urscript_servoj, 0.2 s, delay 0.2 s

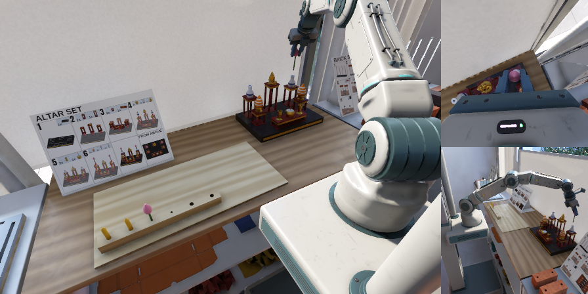R joints 30 54 6 47 -1 51 -8, 761 -354 300, 45 -16 -88, -33 -94 0, 23. Torso joints 518. Base. Camera -99 413 587, 74 -30 -60, -41 -91 -6
servoj([0.5308, 0.9367, 0.1092, 0.8191, -0.0185, 0.8976, -0.1442])
rq_move(202)
set_torso([0.518])
set_base([0.000, 0.000, 0.0000])

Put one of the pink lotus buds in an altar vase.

servoj([0.5324, 0.9566, 0.1057, 0.8307, -0.0181, 0.8552, -0.1412])
rq_move(205)
set_base([0.000, 0.000, 0.0003])
